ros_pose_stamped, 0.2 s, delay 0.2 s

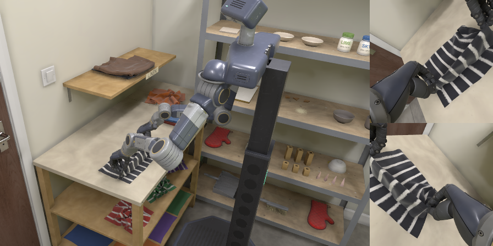R 481 20 861, -7 -1 -100, 98 21 -7, 0, tips 15 41 124, 22 50 126, 6 45 124, -13 47 122, -27 49 109. L 474 248 857, -7 2 -100, -97 25 7, 0, tips 15 -43 122, 21 -56 125, 5 -56 124, -12 -52 122, -28 -55 109. Base. Camera -208 1265 1837, 30 -81 -50, -92 -39 7
right_pose: {position: {x: 0.4813, y: 0.0204, z: 0.8606}, orientation: {x: -0.630, y: -0.776, z: 0.026, w: 0.022}}
right_gripper: {position: 0.0000}
right_thumb: {thumb_x: 0.0146, thumb_y: 0.0415, thumb_z: 0.1237}
right_index: {index_x: 0.0221, index_y: 0.0504, index_z: 0.1257}
right_middle: {middle_x: 0.0063, middle_y: 0.0445, middle_z: 0.1235}
right_ring: {ring_x: -0.0128, ring_y: 0.0465, ring_z: 0.1220}
right_little: {little_x: -0.0273, little_y: 0.0489, little_z: 0.1094}
left_pose: {position: {x: 0.4737, y: 0.2480, z: 0.8567}, orientation: {x: 0.613, y: -0.789, z: -0.029, w: 0.021}}
left_gripper: {position: 0.0000}
left_thumb: {thumb_x: 0.0155, thumb_y: -0.0428, thumb_z: 0.1222}
left_index: {index_x: 0.0211, index_y: -0.0559, index_z: 0.1246}
left_middle: {middle_x: 0.0046, middle_y: -0.0558, middle_z: 0.1240}
left_ring: {ring_x: -0.0123, ring_y: -0.0524, ring_z: 0.1218}
left_little: {little_x: -0.0275, little_y: -0.0550, little_z: 0.1093}
base: {forward: 0.0000, left: 0.0000, turn_left: 0.000}

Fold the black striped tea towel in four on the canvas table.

right_pose: {position: {x: 0.4914, y: 0.0186, z: 0.8436}, orientation: {x: -0.629, y: -0.777, z: 0.021, w: 0.017}}
right_thumb: {thumb_x: 0.0204, thumb_y: 0.0768, thumb_z: 0.1036}
right_index: {index_x: 0.0180, index_y: 0.0265, index_z: 0.1134}
right_middle: {middle_x: 0.0054, middle_y: 0.0371, middle_z: 0.1193}
right_little: {little_x: -0.0272, little_y: 0.0488, little_z: 0.1094}
left_pose: {position: {x: 0.4762, y: 0.2479, z: 0.8389}, orientation: {x: 0.613, y: -0.789, z: -0.025, w: 0.015}}
left_thumb: {thumb_x: 0.0155, thumb_y: -0.0460, thumb_z: 0.1207}
left_index: {index_x: 0.0208, index_y: -0.0525, index_z: 0.1234}
left_middle: {middle_x: 0.0042, middle_y: -0.0560, middle_z: 0.1243}
left_ring: {ring_x: -0.0124, ring_y: -0.0532, ring_z: 0.1218}
left_little: {little_x: -0.0275, little_y: -0.0549, little_z: 0.1093}
base: {forward: 0.0002, left: 0.0000, turn_left: 0.000}
